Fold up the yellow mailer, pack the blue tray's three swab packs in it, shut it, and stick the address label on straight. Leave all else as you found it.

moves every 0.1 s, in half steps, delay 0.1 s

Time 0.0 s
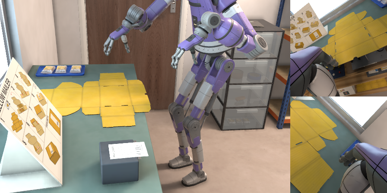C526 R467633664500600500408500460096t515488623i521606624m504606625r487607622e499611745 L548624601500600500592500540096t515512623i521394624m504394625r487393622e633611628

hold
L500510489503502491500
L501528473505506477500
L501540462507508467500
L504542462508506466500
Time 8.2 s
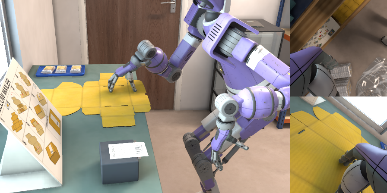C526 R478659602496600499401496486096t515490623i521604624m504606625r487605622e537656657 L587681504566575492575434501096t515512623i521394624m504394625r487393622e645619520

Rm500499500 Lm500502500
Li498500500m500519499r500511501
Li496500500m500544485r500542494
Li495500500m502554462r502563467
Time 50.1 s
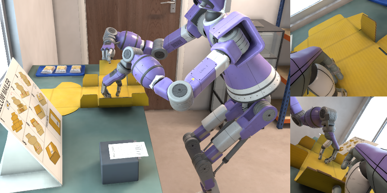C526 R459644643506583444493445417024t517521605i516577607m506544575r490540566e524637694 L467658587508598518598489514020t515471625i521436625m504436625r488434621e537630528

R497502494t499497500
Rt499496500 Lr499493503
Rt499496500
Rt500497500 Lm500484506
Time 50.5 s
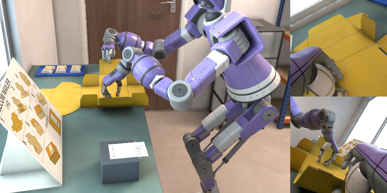C526 R459644642506582443493443418027t516519606i516577607m506544575r490540566e524638693 L467658587508598518598489514020t515471625i521436625m504436625r488434622e537630528

Rt500497500 Lr498494503
hold
R497506497
R497510492506500500500
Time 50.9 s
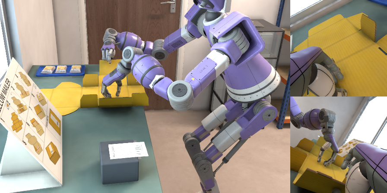C526 R459644642506582443493443418029t516516607i516577607m506544575r490540566e524638693 L467658587508598517598489514020t515471625i521436625m504436625r487434622e537630528

R500502483510500501500 Lr499494502
R500484477513500501500
R501468467516500501500 Lm500483506
R502460458520500503500
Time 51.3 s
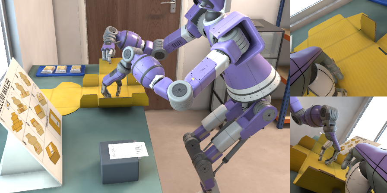C526 R460643639506586449493450414030t516516607i516577607m506544575r490540566e524638693 L467658587508598517598489514020t515471625i521436625m504436625r487434622e536630528

R504458445524500504500
R505456429527500504500 Lr499495502
R508464415528500503500t500500499
R509474405527500501500
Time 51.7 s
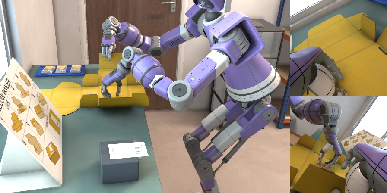C526 R461633627503594466494466406030t516515607i516577607m506544575r490540566e518633690 L467658587508598517598489514020t515471625i521436625m504436625r487434622e537630528

R505488426518500501500t500501499
R500498463r501499500
R494478500500502500500
R492440523 Lm501482506r499496502
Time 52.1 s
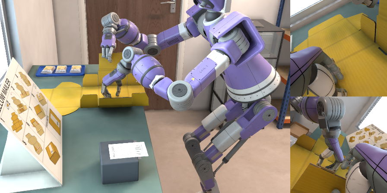C526 R463630616502597477495477403030t516515607i516577607m506544575r490541566e512628682 L467658587508598517598489514020t515471625i521436625m504436625r487434622e536630528

R486436526504498507500t500500499i500494500
R478474514513494518500t500501500i500495500
R470504502516494527500t500507499i500495499m500500498r499501499
R469512498517494528500t501517496i502488495m500500497r499500497
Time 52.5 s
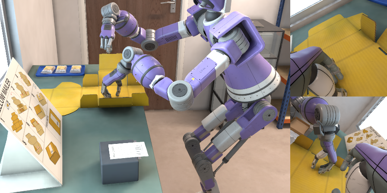C526 R460621620494598483499483402026t516517607i517573607m506544575r491540566e508622683 L467658587508598517598489514020t515471625i521436625m504436625r488434622e537630528

R466516498519492529500t500502500i500498501m501500500r500500501
R460524498519492529500t501499501i500499502m500500501r500500501
R448542494513494524500t501498502m500500502
R433560488507496513500t501502500 Lr499497502
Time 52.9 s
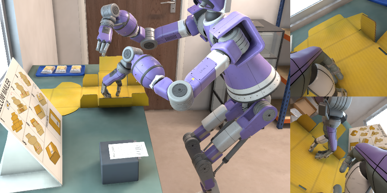C526 R452625620473596495506496400017t517523606i517568608m506543574r490540566e507619683 L467658587508598517598489514020t515471625i521436625m504436625r488434622e537630528

R425574485t500508497i501491496m500500499r500500499
R423576487t500501500i500499500m500501500r500500501
R445558491i500502501m500500501r500500501 Lm500481506
R473530496m500500501
